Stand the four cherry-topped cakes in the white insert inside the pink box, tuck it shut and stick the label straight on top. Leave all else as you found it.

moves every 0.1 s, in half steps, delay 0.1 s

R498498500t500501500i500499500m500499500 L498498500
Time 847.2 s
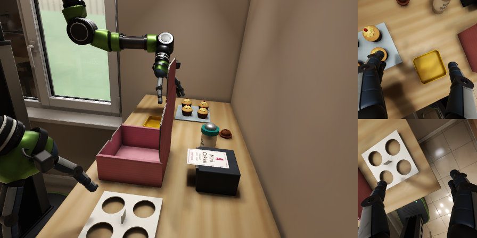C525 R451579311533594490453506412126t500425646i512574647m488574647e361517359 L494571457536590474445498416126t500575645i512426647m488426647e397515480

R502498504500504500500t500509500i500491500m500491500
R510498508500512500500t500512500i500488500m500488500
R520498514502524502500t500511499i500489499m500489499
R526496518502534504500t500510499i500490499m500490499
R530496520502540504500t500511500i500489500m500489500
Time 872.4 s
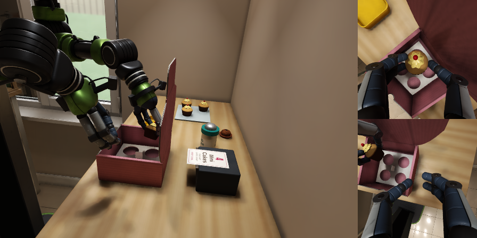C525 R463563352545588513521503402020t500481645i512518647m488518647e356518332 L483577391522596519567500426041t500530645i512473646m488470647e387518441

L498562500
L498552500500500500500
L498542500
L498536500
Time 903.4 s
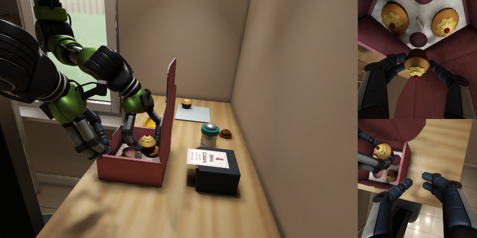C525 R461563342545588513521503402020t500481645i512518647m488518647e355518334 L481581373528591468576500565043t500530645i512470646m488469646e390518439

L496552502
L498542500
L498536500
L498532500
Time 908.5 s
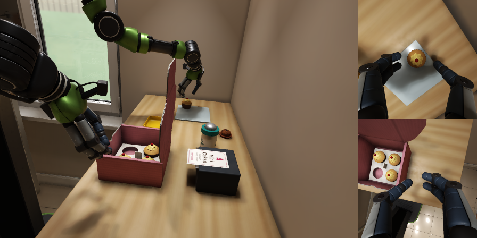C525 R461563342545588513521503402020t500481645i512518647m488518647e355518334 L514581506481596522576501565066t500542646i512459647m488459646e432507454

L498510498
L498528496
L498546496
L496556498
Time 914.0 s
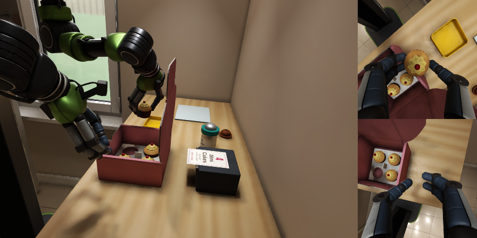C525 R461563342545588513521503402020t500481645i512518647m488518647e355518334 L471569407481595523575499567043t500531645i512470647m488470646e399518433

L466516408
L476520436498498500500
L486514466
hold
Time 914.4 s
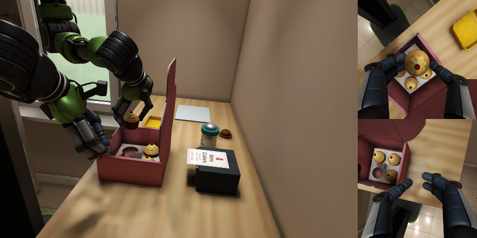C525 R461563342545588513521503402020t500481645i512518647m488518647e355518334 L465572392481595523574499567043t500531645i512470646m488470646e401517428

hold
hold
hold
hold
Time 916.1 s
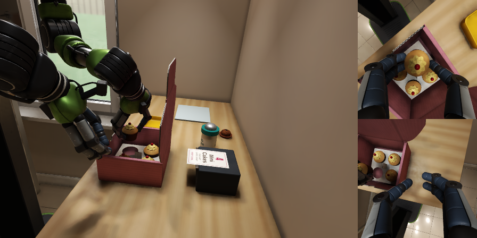C525 R461563342545588513521503402020t500481645i512518647m488518647e355518334 L465583392480596522574500567043t500531645i512470646m488471646e402517427

L498544500
L496538500
L496534502
L498530502m500502500
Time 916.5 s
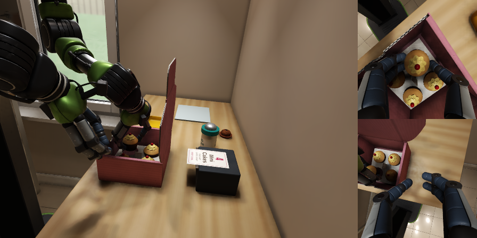C525 R461563342545588513521503402020t500481645i512518647m488518647e355518334 L465591391480596522574500567043t500531645i512470646m488471646e403516426

Lt500499500i500501500m500501500
Lt500501500i500499500m500499500
L498500500t500502500i500498500m500497500
Lt500504500i500496500m500496500
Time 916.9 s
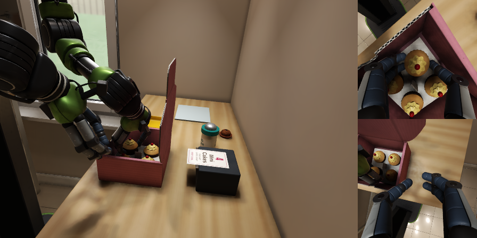C525 R461563342545588513521503402020t500481645i512518647m488518647e355518334 L465594392480596522574500567045t500532645i512469647m488470646e404516426

Lt500505500i500495500m500495500
Li500497500m500495500
Lt500502500i500498500m500496500
Lm500497500
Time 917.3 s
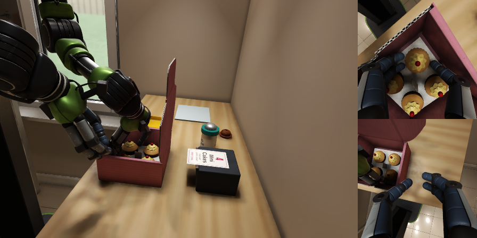C525 R461563342545588513521503402020t500481645i512518647m488518647e355518334 L465594392480596522574500567054t500536645i512465647m488465646e404516426

hold
Lm500498500
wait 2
Rt500494500i500506500m500506500 L500474502m500501500
L500444502t500496500i500504500m500504501
L500410502t500489500i500512500m500511501
L498392508500498502500t500492500i500507500m500508500
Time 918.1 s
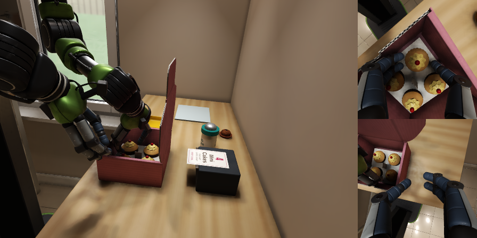C525 R461563342545588513521503402029t500476645i512522647m488523647e355518334 L465588392481596522574500567051t500534645i512466647m488466646e402517427

L502382520498494502500t500497500i500503500m500503500
L506384536498490504500t500497500i500503500m500503500
L510400560498486504500t500498500i500502500m500501500
L516422582500480506500t500497499i500503499m500503499
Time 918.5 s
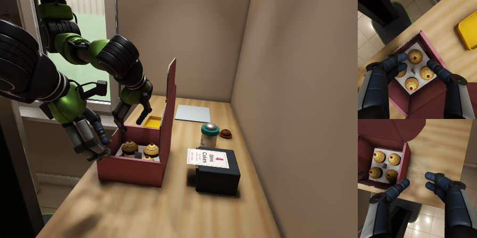C525 R461563342545588513521503402031t500475645i512524647m488524647e355518334 L466569395479596519571502570037t500527645i512473647m488472647e401517430

L522448606500474508500t500499500i500501500m500501500
L528470622502468510500t500497500i500502500m500502500
L530492632502464512500t500500501m500502501
L534508634504462512500t500498500i500502500m500502500
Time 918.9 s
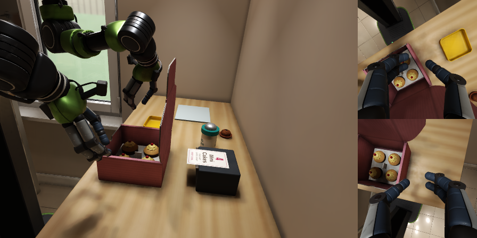C525 R461563342545588513521503402031t500475645i512524647m488524647e355518334 L470560413471595515559505580033t500525645i512475646m488474646e402517433

L540518630504460510500t500501500i500501500
L546524622506458510500
L556532604508456510500t500501500
L568536588510454510500
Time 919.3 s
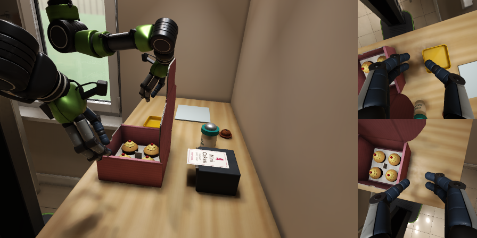C525 R461563342545588513521503402031t500475645i512524647m488524647e355518334 L477563435462592508538507592032t500525645i512476646m488476646e410516435

L582544570510454510500
L590546560510454510500
L586544548508456510500
L572536538506458510500
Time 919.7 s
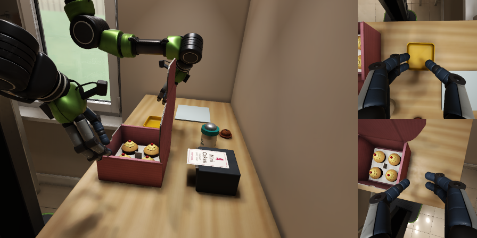C525 R462563342545588513521503402031t500475645i512524647m488524647e355518334 L493572448453588500507503600032t500525645i512476646m488476646e433508436

L550526526504466508500
L530516518504474506500
L514508510502484502500
hold
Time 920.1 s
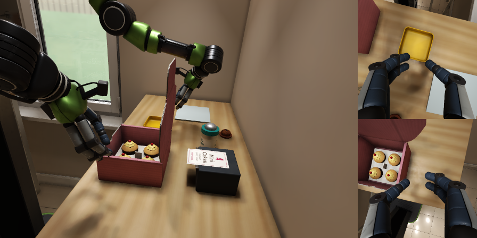C525 R462563342545588513521503402031t500475645i512524647m488524647e355518334 L500575451449586494490501600032t500525645i512476646m488476646e449497439

hold
hold
hold
hold
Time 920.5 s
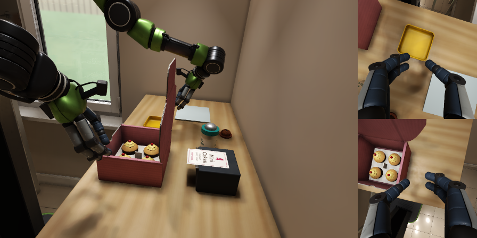C525 R461563342545588513521503402031t500475645i512524647m488524647e355518334 L501576451450586493488501599032t500525645i512476646m488476646e450497439

hold
L496498498
hold
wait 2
B500500501
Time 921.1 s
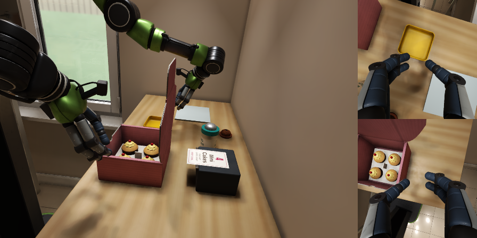C525 R461563342545588513521503402031t500475645i512524647m488524647e355518334 L500576451450586493488501599032t500525645i512476646m488476646e449497439

B498498509
B495494524
B492490541
B490487555
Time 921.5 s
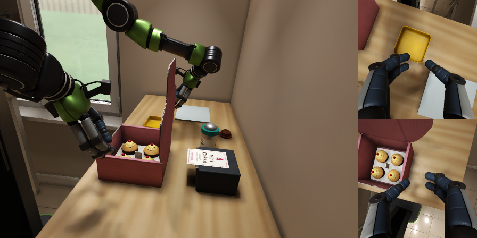C525 R463563347544588515527503404031t500475645i512524647m488524647e356518332 L495576459450586490482501598032t500525645i512476646m488476646e444497443

B488485564
B486484569
B486484569
B488485564
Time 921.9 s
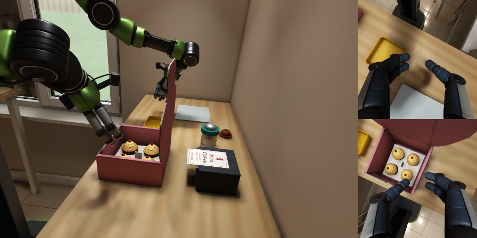C525 R461563364540588525547503412031t500475645i512524647m488524647e361518327 L468576480454586479461501592032t500525645i512476646m488476646e425497453

B490487554
B493490540
B496495523
R498500499
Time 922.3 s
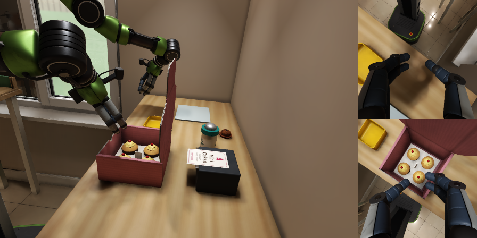C525 R460563372538588529555503417031t500475645i512524647m488524647e365518324 L456576487456586475452501588032t500525645i512476646m488476646e414497457

hold
hold
hold
hold
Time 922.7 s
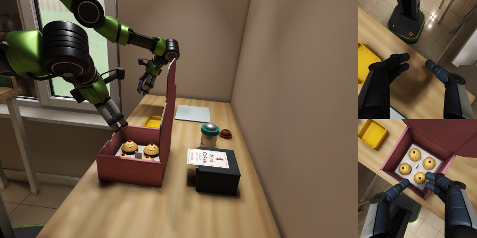C525 R461563372537588528555503417031t500475645i512524647m488524647e364518325 L456576488456586475452501588032t500525645i512476646m488476646e413497457

hold
hold
hold
hold
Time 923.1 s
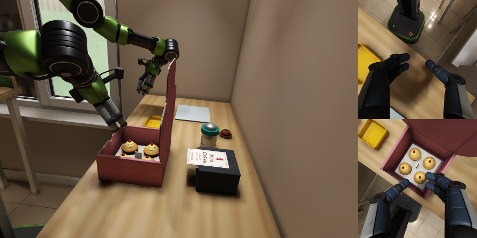C525 R460563372538588529555503417031t500475645i512524647m488524647e364518325 L456576488456586475452501588032t500525645i512476646m488476646e413497457

R510496476505498493500 L500502496498492499500
R519492447510496485500 L500504489496482499500
R528488412517492474500 L502508479493470495500
R536486389521490470500 L502512473491462494500
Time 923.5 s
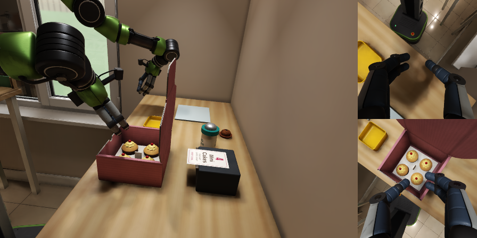C525 R464561363545582536558503419031t500475645i512524647m488524647e363517326 L457577486461586468442504582032t500525645i512476646m488476646e414496458

R545486376522490468500 L504516467490456494500
R558486377519492469500 L508516464488454493500
R574486385516494472500 L512516460488454493500
R585484396513494477500 L515516457488456493500
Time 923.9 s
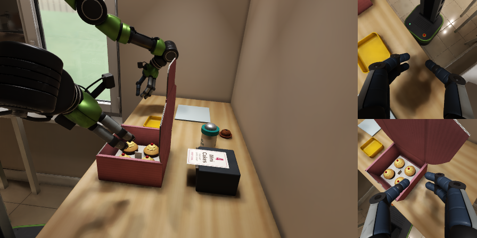C525 R473559345555570546563502422031t500475645i512524647m488524647e370518329 L459580480473585455425511565032t500525645i512476646m488476646e415494461

R588484414512494481500 L517514451487456495500
R580484435510496485500 L521512446485456494500
R561486466508496486500 L528508440485454494500
R538490491506498490500 L533506433485454494500
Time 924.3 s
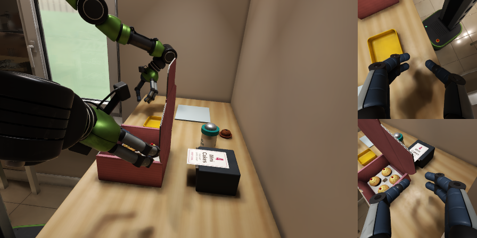C525 R488556333560560553565501424031t500475645i512524647m488524647e385518323 L463582471489582443411518543032t500525645i512476646m488476646e415494462

R517494505503498493500 L540504428485454494500
L544500423484456496500
L552496419484456496500
L557490417482456497500
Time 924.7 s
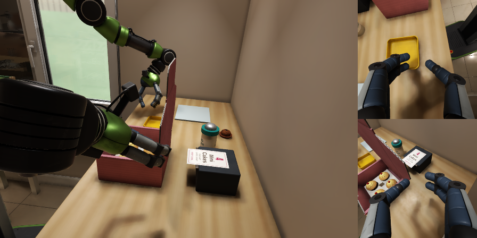C525 R490556333561557554566500425031t500475645i512524647m488524647e387518322 L472583458507577436404522516032t500525645i512476646m488476646e414495460

L559484418482456497500
L560476420481456499500
L558466424482456502500
L555458432482456502500
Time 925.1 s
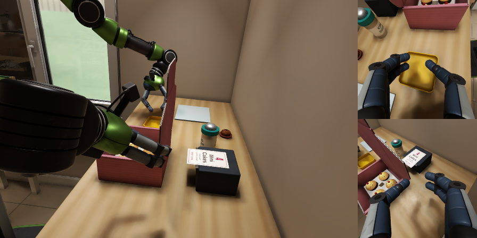C525 R490556333561558554566500425031t500475645i512524647m488524647e387518322 L483580444525570433403523488032t500525645i512476646m488476646e413497456

L552446441480456503500
L547438452479458504500
L543428461478458506500
L539424466477460508500
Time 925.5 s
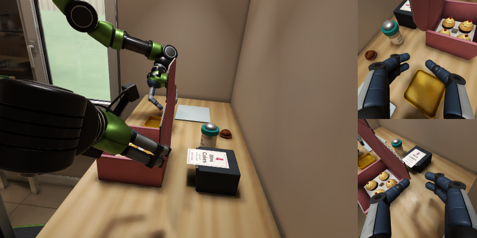C525 R490556333561558554566500425031t500475645i512524647m488524647e387518322 L492569435540563434409517461032t500525645i512476646m488476646e408502453

L530424469477460510500
L523430470478464513500
L513448468480472512500
L506468470485480511500
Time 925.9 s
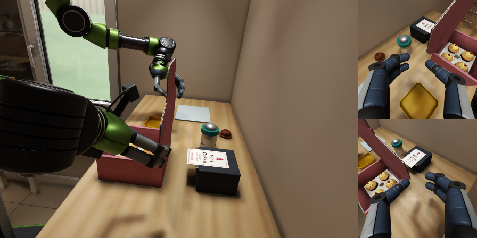C525 R490556333561558554566500425031t500475645i512524647m488524647e387518322 L497558429550558436419505441032t500525645i512476646m488476646e403506450

L500484478491488507500
hold
hold
hold
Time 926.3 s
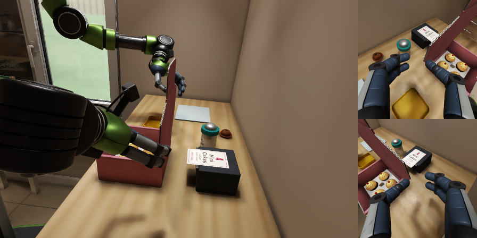C525 R490556333561558554566500425031t500475645i512524647m488524647e387518322 L498556426552558437423500437032t500525645i512476646m488476646e401507449

hold
hold
R497498501
L497500503
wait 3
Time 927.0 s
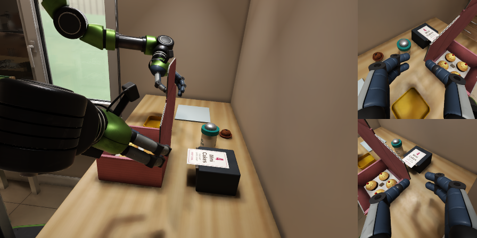C525 R490556333561558554566500425031t500475645i512524647m488524647e387518322 L498556427552558437423500437032t500525645i512476646m488476646e401507449

R497498501
hold
R498500510 L497498490
R501500524 L495496474
R502500539 L495496459
R501498546 L493498452
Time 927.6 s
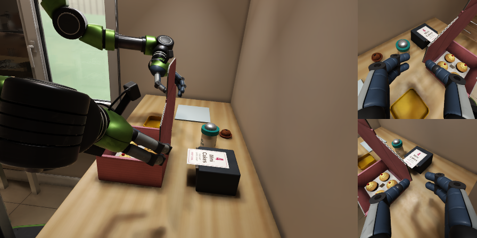C525 R491556338561558554566500425031t500475645i512524647m488524647e387518323 L498556423552558437423500437032t500525645i512476646m488476646e400507447

R501498546 L494498455
R502498539 L494500461
R502498529 L496498473
L496498483
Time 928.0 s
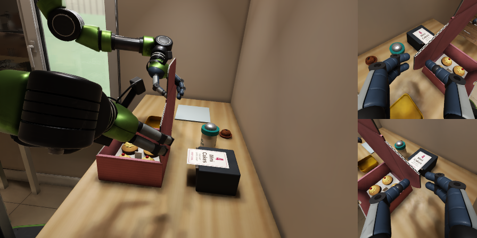C525 R491556344561558554566500425031t500475645i512524647m488524647e385518324 L497556416552558437423500437032t500525645i512476646m488476646e398509445

R498498506
hold
Rt500505500i500495500m500495500 Lt500495500i500504500m500505500
L497498501
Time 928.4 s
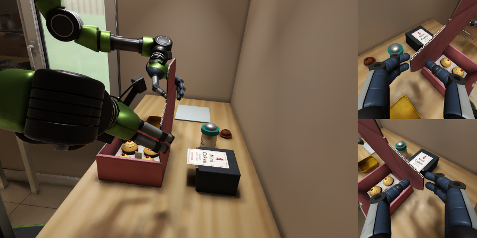C525 R491556344561558554566500425030t500476645i512523647m488523647e385518324 L497556416552558437423500437030t500524645i512477646m488477646e398509444

Rt500505500i500495500m500495500 Lt500495500i500504500
Rt500505500i500495500m500495500 Lt500495500i500504500m500505500
Rt500505500i500495500m500495500 Lt500495500i500504500
Rt500505500i500495500m500495500 Lt500495500i500504500m500505500
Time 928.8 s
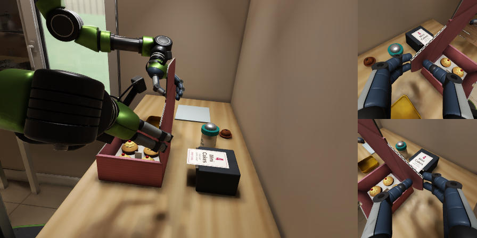C525 R491556344561557554566500425017t500483645i512517647m488517647e385518324 L497556416552558437423500437018t500518645i512482646m488482646e398509444

Rt500505500i500495500m500494500 Lt500495500i500504500m500505500
Rt500505500i500495500m500499500 Lt500495500i500504500m500505500
Rt500499500i500495500 Lt500501500i500504500m500499500
Rt500499500i500495500 Li500504500m500499499
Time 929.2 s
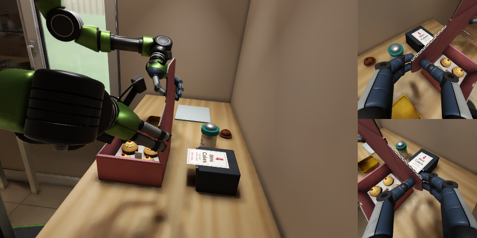C525 R491556344561557554566500425010t500486646i512511647m488516647e385518324 L497556416552558437423500437011t500514646i512487646m488485647e398509444

Ri500495500 Li500504500
Ri500495500 Li500505500
Rt500506498i500497498m500495498 Li500505500
Rt500510496i500495497m500491497 Li500505500
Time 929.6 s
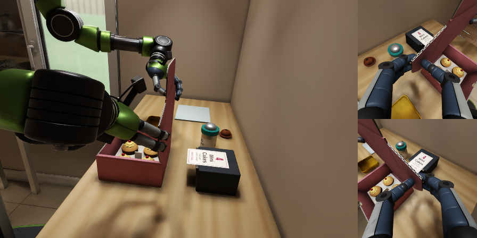C525 R491556344561557554566500425007t500486646i512505646m488515647e385518324 L497556416552558437423500437011t500516646i512492647m488484646e398509444

Rt500513494i500493496m500488496 Lt500498499i500501499m500501500
Ri500494497m500489496 Lt500493497i500503498m500505499
Ri500494497 Lt500488495i500506496m500509497
Rt500510496m500490496 Lt500489496i500507497m500509497
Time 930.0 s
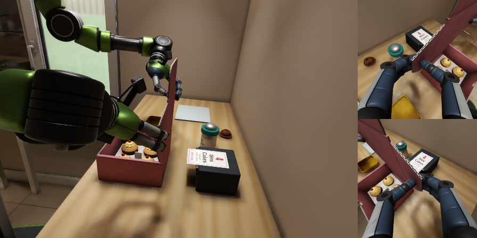C525 R491556345561558554566500425002t500490644i512504645m488513646e385518324 L497556416552558437423500437003t500511643i512495645m488486646e398509444

Ri500493497 Lt500495499i500504499m500505498
Lt500495498i500505498m500506498
Lt500494497i500506497
Lt500493497m500507497
Li500507497m500508497
Lt500492497
hold
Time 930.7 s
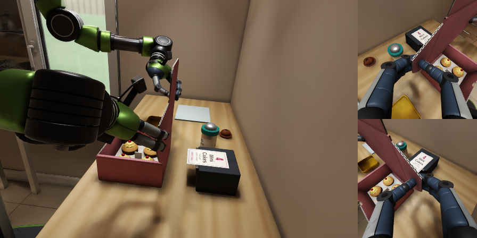C525 R491556344561558554566500425002t500490644i512504645m488513646e385518324 L497556416552558437422500437002t500510643i512496645m488487646e398509444

hold
R488498502500506500500 L487498499501494498500
R478498506500512500500 L477500497501488498500
R465498512500518500500 L464500492500482500500
R458498520501520498500t500508497i500493496 L457498485500478500500
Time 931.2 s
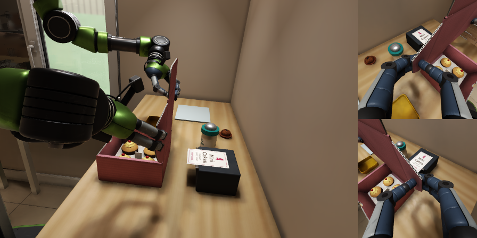C525 R488556345565558550561500421001t500491644i512504645m488513646e380518326 L494556415556558441427500432001t500509643i512496645m488487646e392511443

R455498532501524498500 L452498474498474499500
R458498541501528498500 L451498466498472499500i500508496m500509497
R465498551500532500500t500505498i500490495m500489496 L456500454498470499500
R471498555500532500500t500504499i500488494m500492497 L462498448500470500500t500497499i500513494
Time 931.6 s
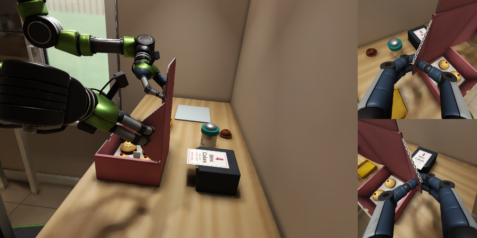C525 R482556351572558540549500413000t500493643i512507646m488510645e366518329 L487556411564557449438500422000t500507642i512493646m488490645e377516439

R481498553502528501500 L473500448500472500500m500504498
R489500549503524499500i500486493m500498499 L481500451498474499500m500501500
R492504542502520494500 L484506459496480494500t500494498i500512495m500498501
R488510536504516491500t500507497i500488495m500501501 L481510467495484491500t500494498m500501500
